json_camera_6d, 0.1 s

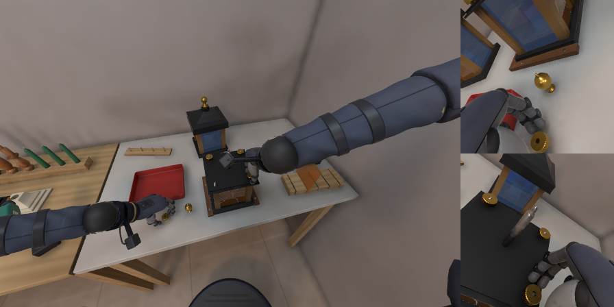R 68 69 509, -1 71 70, -10 -70 71, 31, tips 15 24 125, 24 70 125, 6 70 125, -10 40 66, -22 39 60. L -242 236 579, 2 68 74, -63 58 -52, 33, tips 15 -22 124, 24 -71 125, 6 -71 125, -10 -40 66, -21 -39 59. Base. Head 0 45. Camera 591, 0 -71 -70
{"right": {"position": [0.068, 0.069, 0.509], "rotation": [-0.995, 0.067, -0.079, -0.103, -0.700, 0.707], "gripper": 0.031, "thumb": [0.015, 0.024, 0.125], "index": [0.024, 0.070, 0.125], "middle": [0.006, 0.070, 0.125], "ring": [-0.010, 0.040, 0.066], "little": [-0.022, 0.039, 0.060]}, "left": {"position": [-0.242, 0.236, 0.579], "rotation": [0.777, 0.454, -0.435, -0.629, 0.580, -0.517], "gripper": 0.033, "thumb": [0.015, -0.022, 0.124], "index": [0.024, -0.071, 0.125], "middle": [0.006, -0.071, 0.125], "ring": [-0.010, -0.040, 0.066], "little": [-0.021, -0.039, 0.059]}, "base": [0.000, 0.000, 0.000], "head": [0.001, 0.782]}

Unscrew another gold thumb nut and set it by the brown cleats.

{"right": {"position": [0.068, 0.070, 0.511], "rotation": [-0.936, -0.246, 0.252, 0.352, -0.658, 0.666], "gripper": 0.031, "thumb": [0.014, 0.024, 0.125], "index": [0.024, 0.069, 0.125], "middle": [0.006, 0.069, 0.125], "ring": [-0.010, 0.041, 0.065], "little": [-0.021, 0.039, 0.059]}, "left": {"position": [-0.244, 0.238, 0.581], "rotation": [0.780, 0.450, -0.435, -0.626, 0.584, -0.517], "gripper": 0.035, "thumb": [0.016, -0.021, 0.125], "index": [0.024, -0.071, 0.125], "middle": [0.006, -0.071, 0.125], "ring": [-0.010, -0.040, 0.066], "little": [-0.022, -0.039, 0.059]}, "base": [0.000, 0.000, 0.000], "head": [0.002, 0.783]}
